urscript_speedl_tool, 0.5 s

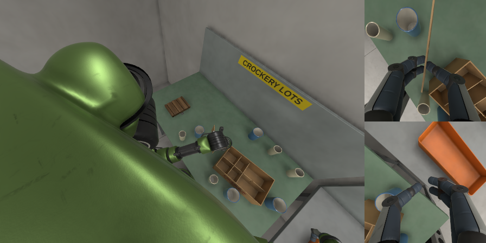R 593 739 -223, 27 95 -17, -15 -13 -98, 13, tips 0 -16 146, 12 14 146, -12 15 146. L 203 732 247, -9 94 32, 99 11 -5, 0, tips 0 8 144, 12 -6 146, -12 -6 146. Base. Camera 921, 0 88 48, 100 0 0

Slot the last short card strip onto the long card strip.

speedl(in_tool([0.001, 0.000, 0.001, 0.00, 0.00, 0.00]), a=5) # right
rq_move(229) # right
set_thumb([0.000, 0.000, 0.000]) # right
set_index([0.000, 0.000, 0.000]) # right
set_middle([0.000, 0.000, 0.000]) # right
speedl(in_tool([-0.172, 0.203, -0.078, -0.11, 0.05, 0.38]), a=5) # left
rq_move(255) # left
set_thumb([0.000, 0.002, 0.002]) # left
set_index([0.000, 0.000, 0.000]) # left
set_middle([0.000, 0.000, 0.000]) # left
set_base([0.000, 0.000, 0.000])
